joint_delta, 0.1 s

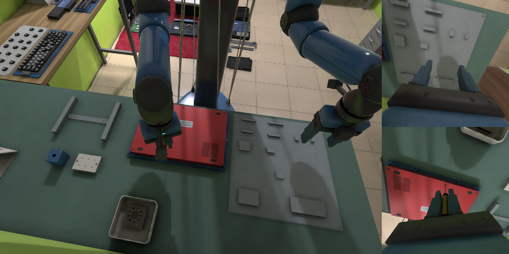R joints -15 20 77 0 -97 168, 543 -94 101, 0 0 -100, 46 -89 0, 18. L joints 17 9 98 0 -108 -17, 473 337 136, 0 1 -100, 0 100 1, 63. Torso joints 788. Base. Camera 789 14 633, -51 -7 -86, -16 99 2

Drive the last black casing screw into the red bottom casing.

R500500506499494428483 L500500501500500500500 B500500500
